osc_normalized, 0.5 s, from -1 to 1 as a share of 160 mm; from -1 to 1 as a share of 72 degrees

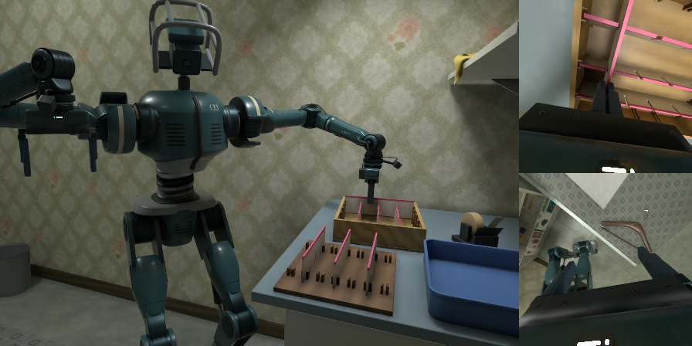R 307 -370 1049, 0 0 -100, 0 -100 0, 110. L 284 605 860, 0 0 -100, 66 -76 0, 3. Base. Camera 1161 -403 1180, -84 51 -18, 52 86 2

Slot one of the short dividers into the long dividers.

[0.000, 0.000, 0.000, 0.000, 0.000, 0.000, -1.00, 0.002, 0.000, -0.103, 0.000, 0.000, 0.000, 1.00, 0.000, 0.000, 0.000]
